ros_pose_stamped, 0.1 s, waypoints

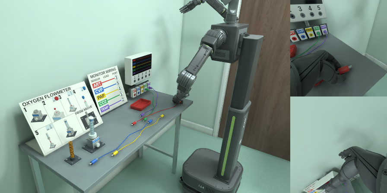R 523 -224 710, 29 90 -34, 82 -41 -40, 81, tips 13 -10 103, 18 89 104, 3 90 105, -11 90 102, -24 88 86. L 313 111 12, -6 -55 -83, -99 11 0, 15, tips 13 -20 105, 12 -59 105, 6 -37 62, -9 -34 55, -18 -33 50. Base. Camera -407 1519 736, 55 -73 -40, -79 -61 1
right_pose: {position: {x: 0.5225, y: -0.2243, z: 0.7103}, orientation: {x: -0.750, y: -0.327, z: -0.382, w: 0.431}}
right_gripper: {position: 0.0806}
right_thumb: {thumb_x: 0.0125, thumb_y: -0.0104, thumb_z: 0.1033}
right_index: {index_x: 0.0178, index_y: 0.0890, index_z: 0.1043}
right_middle: {middle_x: 0.0033, middle_y: 0.0896, middle_z: 0.1053}
right_ring: {ring_x: -0.0106, ring_y: 0.0899, ring_z: 0.1022}
right_little: {little_x: -0.0237, little_y: 0.0878, little_z: 0.0858}
left_pose: {position: {x: 0.3129, y: 0.1112, z: 0.0122}, orientation: {x: 0.637, y: -0.714, z: 0.193, w: 0.218}}
left_gripper: {position: 0.0149}
left_thumb: {thumb_x: 0.0130, thumb_y: -0.0202, thumb_z: 0.1046}
left_index: {index_x: 0.0124, index_y: -0.0585, index_z: 0.1051}
left_middle: {middle_x: 0.0055, middle_y: -0.0369, middle_z: 0.0623}
left_ring: {ring_x: -0.0086, ring_y: -0.0339, ring_z: 0.0552}
left_little: {little_x: -0.0183, little_y: -0.0326, little_z: 0.0501}
base: {forward: 0.0000, left: 0.0000, turn_left: 0.000}

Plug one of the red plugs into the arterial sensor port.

right_pose: {position: {x: 0.5225, y: -0.2240, z: 0.7104}, orientation: {x: -0.749, y: -0.327, z: -0.382, w: 0.431}}
left_pose: {position: {x: 0.3128, y: 0.1086, z: 0.0129}, orientation: {x: 0.637, y: -0.714, z: 0.194, w: 0.218}}
left_gripper: {position: 0.0070}
left_thumb: {thumb_x: 0.0120, thumb_y: -0.0252, thumb_z: 0.1045}
left_index: {index_x: 0.0124, index_y: -0.0545, index_z: 0.1051}
left_middle: {middle_x: 0.0054, middle_y: -0.0371, middle_z: 0.0619}
left_ring: {ring_x: -0.0087, ring_y: -0.0342, ring_z: 0.0546}
left_little: {little_x: -0.0181, little_y: -0.0325, little_z: 0.0502}
base: {forward: 0.0004, left: -0.0004, turn_left: 0.000}
